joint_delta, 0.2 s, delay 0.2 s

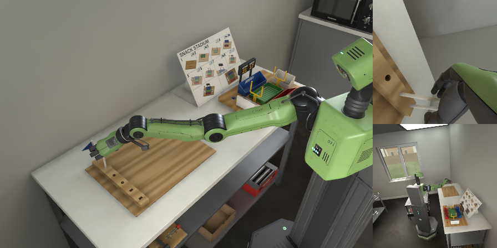R joints 66 22 36 -50 -47, 767 -484 982, 17 -66 -73, 96 26 -1, 37, tips 15 22 124, 21 74 125, 4 74 125, -12 74 122. Torso joints 658. Base. Camera 868 488 1917, -33 -68 -65, -90 44 0

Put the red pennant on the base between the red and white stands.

R492492500508502488t500506500i500494500m500492500r500493500 B500500500
